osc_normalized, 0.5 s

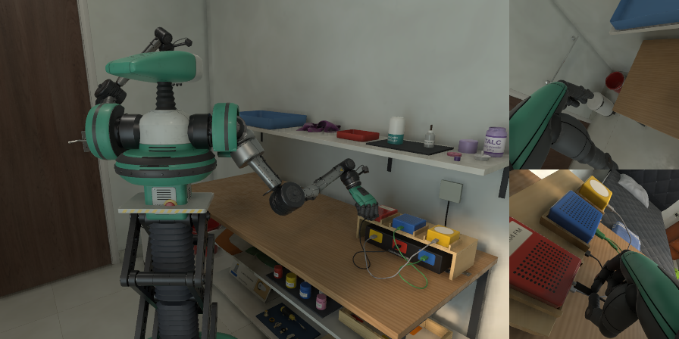R 92 -725 111, 3 -4 -100, -83 -56 0, 0, tips 16 37 107, 19 52 109, 7 45 64, -10 43 57, -22 42 52. L 483 78 625, 0 0 -100, -100 0 0, 96, tips 15 12 123, 21 -106 124, 4 -106 125, -13 -107 122, -28 -104 102. Base. Camera -1097 -320 636, 97 2 -26, 2 -100 -1

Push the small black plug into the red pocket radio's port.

[0.011, -0.008, 0.000, 0.000, 0.000, 0.000, 1.00, 0.000, 0.000, 0.000, 0.000, 0.000, 0.000, 0.000, 0.000, 0.000, 0.000, 0.000, 0.000, 0.000, 0.000, 0.000, 0.000, 0.000, 0.000, 0.000, 0.000, 0.000, -1.00, 0.000, 0.000, 0.000, 0.000, 0.000, 0.000, 0.000, 0.000, 0.000, 0.000, 0.000, 0.000, 0.000, 0.000, 0.000, 0.000, 0.000, 0.000]
